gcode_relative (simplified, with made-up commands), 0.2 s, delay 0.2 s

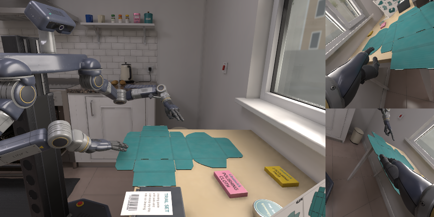R 359 -104 816, 9 22 -97, 35 91 23, 28, tips 56 104 74, 26 140 101, 4 153 102, -18 145 97, -39 121 88. L 493 394 837, 14 -22 -97, -75 62 -25, 50, tips 28 -84 87, 27 -144 97, 4 -154 102, -9 -35 61, -18 -29 67. Base. Camera 797 -693 1231, -30 92 -26, 95 32 1

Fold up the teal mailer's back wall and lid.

T1 G91 G1 X0.1 Y0.1 Z-16.1 A0.0 B0.0 C0.0 S28.1
T1 M100 (little) -0.8 1.6 -2.3
T2 G91 G1 X14.3 Y7.5 Z-11.2 A-1.0 B-2.5 C-7.4 S50.7
T2 M100 (little) -1.2 -1.3 -2.5
